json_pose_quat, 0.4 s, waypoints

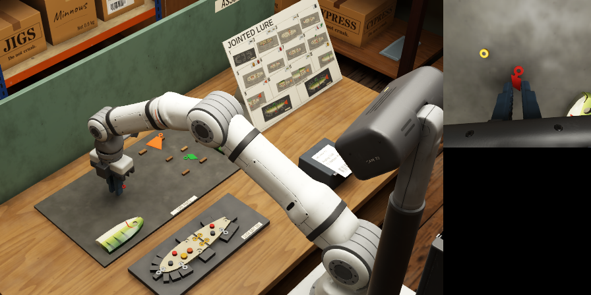R 736 101 42, -1 0 -100, -98 -18 1, 11. Base. Camera -351 843 1312, 52 -55 -66, -73 -69 0
{"arm": {"position": [0.736, 0.101, 0.042], "rotation": [0.004, 0.767, -0.642, -0.002], "gripper": 0.011}, "base": [0.000, 0.000, 0.000]}

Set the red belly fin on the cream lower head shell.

{"arm": {"position": [0.641, 0.096, 0.080], "rotation": [0.001, 0.918, -0.397, -0.003], "gripper": 0.010}}
